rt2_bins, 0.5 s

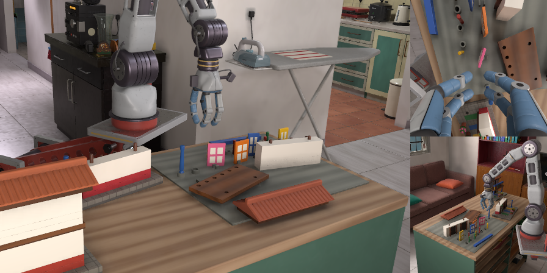R 632 -155 154, 0 -1 -100, 83 -56 1, 19, tips 18 -18 146, 18 18 146, -18 18 147, -18 -18 147. Base. Camera 1217 -1428 603, -39 86 -34, 90 43 5

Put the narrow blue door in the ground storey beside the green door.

0 174 206 118 128 128 106 215 128 128 128 128 128 128 128 128 128 128 128 128 128 128 128
